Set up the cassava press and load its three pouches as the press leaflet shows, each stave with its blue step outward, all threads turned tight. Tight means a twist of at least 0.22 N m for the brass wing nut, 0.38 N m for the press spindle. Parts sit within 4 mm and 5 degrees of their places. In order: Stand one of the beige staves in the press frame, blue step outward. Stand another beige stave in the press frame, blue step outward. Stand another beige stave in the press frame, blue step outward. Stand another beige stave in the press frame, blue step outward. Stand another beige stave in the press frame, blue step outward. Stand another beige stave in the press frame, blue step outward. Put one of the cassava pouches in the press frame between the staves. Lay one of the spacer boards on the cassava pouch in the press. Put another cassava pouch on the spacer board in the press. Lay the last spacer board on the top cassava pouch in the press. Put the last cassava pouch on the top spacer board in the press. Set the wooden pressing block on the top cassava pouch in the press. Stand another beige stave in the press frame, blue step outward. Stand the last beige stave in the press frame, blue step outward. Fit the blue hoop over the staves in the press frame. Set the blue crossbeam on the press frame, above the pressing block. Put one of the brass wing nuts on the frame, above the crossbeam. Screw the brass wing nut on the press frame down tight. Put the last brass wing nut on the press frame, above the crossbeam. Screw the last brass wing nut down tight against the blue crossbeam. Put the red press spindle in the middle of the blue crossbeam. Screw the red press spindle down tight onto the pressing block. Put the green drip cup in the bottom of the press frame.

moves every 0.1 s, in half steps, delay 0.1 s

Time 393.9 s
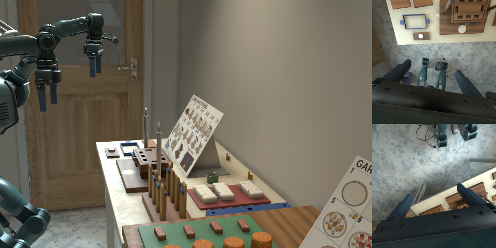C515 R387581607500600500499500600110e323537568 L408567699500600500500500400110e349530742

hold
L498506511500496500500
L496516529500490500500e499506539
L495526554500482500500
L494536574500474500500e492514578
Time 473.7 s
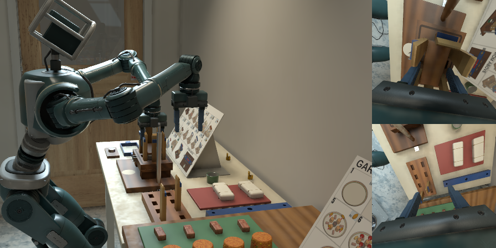C515 R507598589500600500598500518068e460565534 L471627663500600501596500527064e438551729

R522578447500526500500 L489400538
R522578447502526499500 L486412558
R524578446502526499500 L479428577
R523574448500526500500 L473444590
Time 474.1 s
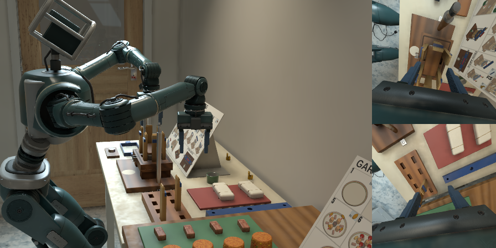C515 R512614577500600500600500500068e456571528 L468608673500600501596500527064e428544738

R521570452500524500500 L473456600500500500500
R517556460500518500500 L474464601e427500568
R513540472499512498500 L474466601
R507522486499508498500 L473466600
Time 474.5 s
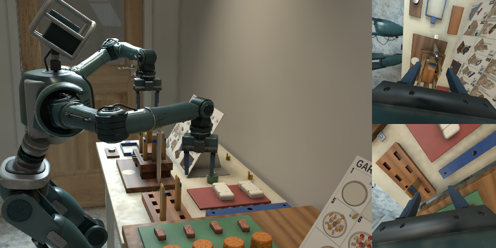C515 R516626569499600500599501485068e455575527 L463599690500600500596500527064e417544750

R503510493 L474468594
R501502497 L478474579
L486482555
L492490532
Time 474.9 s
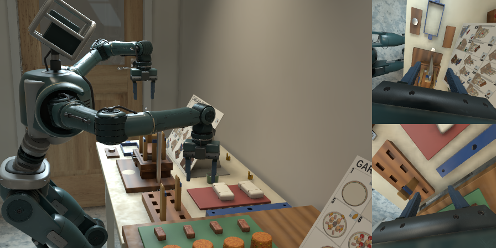C515 R517629567500600500598500482068e454576526 L458593710500600500596500527064e403547760

hold
L499500503500500500500
hold
hold
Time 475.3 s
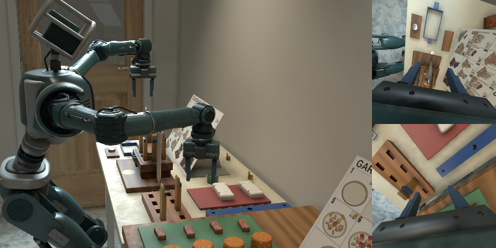C515 R517629567500600500598500482068e454576526 L457591714500600500596500527064e400548762

B500500504
B500497516
B501494532
B502491549
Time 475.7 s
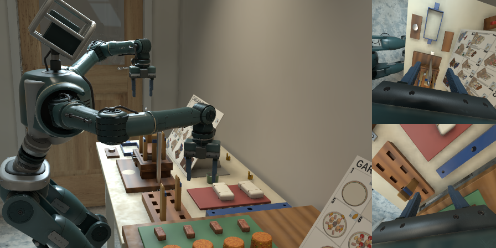C515 R519629570500600500599500485068e459576529 L455591715500600500596500530064e395548762

B503489560
B504487568
B504486570
B504487567
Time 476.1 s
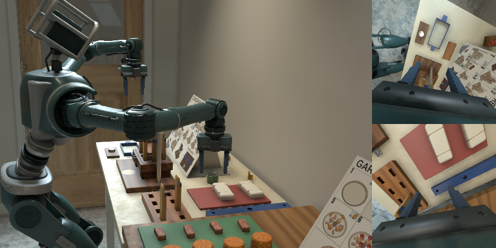C515 R532629592500600500600500503068e482575542 L443591724500600500589500546064e375548759

B503489558
B502492546
B501495530
B501498514
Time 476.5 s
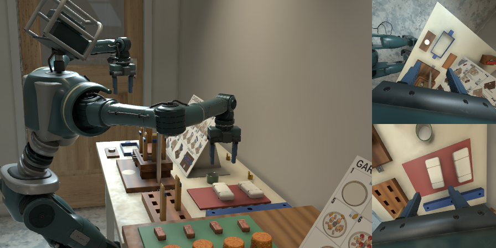C515 R539629612500600500599500517068e494575552 L432591729500600500581500558064e362548755

hold
hold
hold
hold
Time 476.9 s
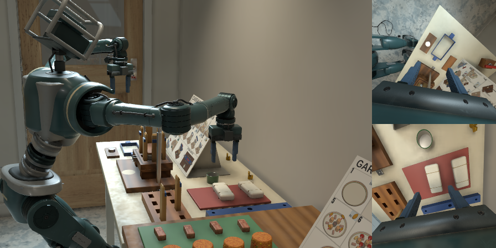C515 R540629615500600500598500519068e496575554 L430591730500600500580500560064e359548754

hold
R499516498
R499534498
R499554496
